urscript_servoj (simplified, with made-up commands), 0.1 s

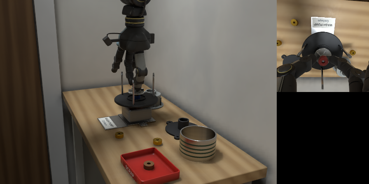R joints 13 23 7 118 -1 39 -81, 620 -61 137, 1 4 -100, 26 96 4, 31, tips 0 -28 176, 30 121 160, 0 26 178, -30 116 164. Torso joints 517. Camera 51 -839 409, 57 76 -31, 80 -60 0
servoj([0.2264, 0.3972, 0.1183, 2.0536, -0.0106, 0.6834, -1.4117])
rq_move(203)
set_thumb([0.000, -0.028, 0.176])
set_index([0.030, 0.121, 0.160])
set_middle([0.000, 0.026, 0.178])
set_ring([-0.030, 0.116, 0.164])
set_torso([0.517])

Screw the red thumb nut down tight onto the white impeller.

servoj([0.2404, 0.3895, 0.1182, 2.0677, -0.0093, 0.6788, -1.4287])
rq_move(202)
set_thumb([0.000, -0.029, 0.176])
set_index([0.030, 0.125, 0.157])
set_ring([-0.030, 0.123, 0.159])
